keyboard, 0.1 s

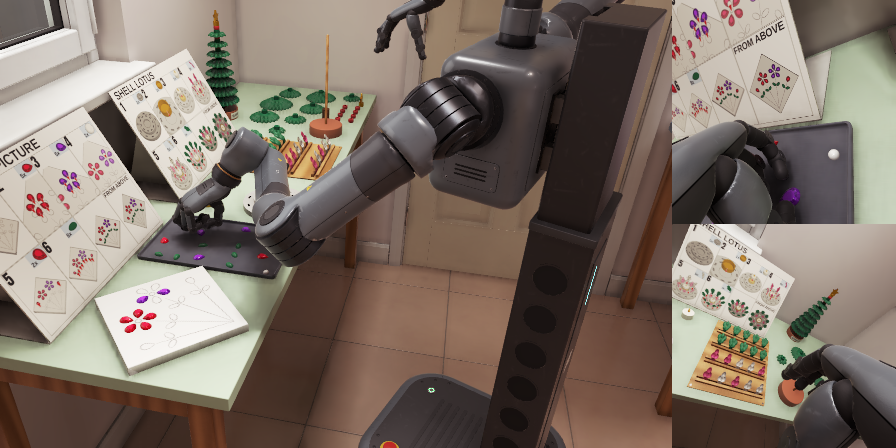R 170 359 1471, 0 100 -1, -83 0 55, 96, tips 17 -13 122, 29 106 123, 6 107 125, -18 107 121. L -282 682 1127, -3 100 7, 90 -1 43, 10, tips 17 -28 107, 26 -65 109, 6 -44 75, -13 -40 66. Camera 1455, 1 50 86, 100 -3 0

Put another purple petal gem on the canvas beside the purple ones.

L> f3
